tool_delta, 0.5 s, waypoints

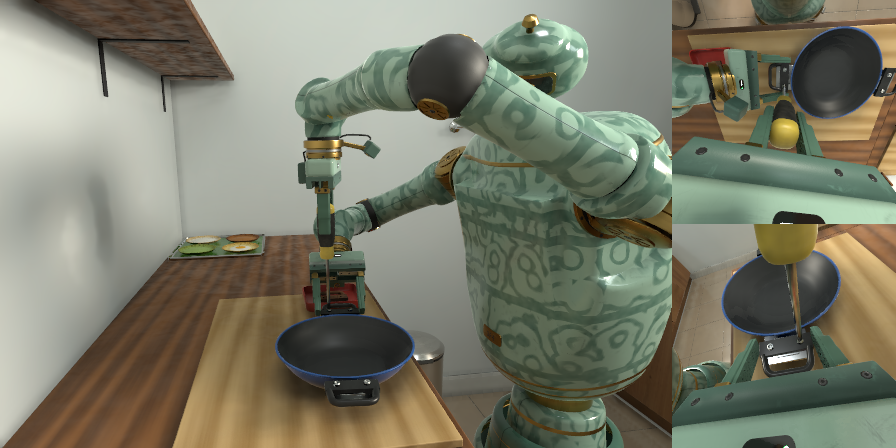R 4 313 786, 5 57 -82, -100 1 -5, 71. L -19 154 780, 2 100 2, -13 2 -99, 29. Base. Camera 384, 0 19 98, 100 1 0

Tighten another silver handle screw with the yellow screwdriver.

R500499500499499500490 L500500492500500452490 B500500500
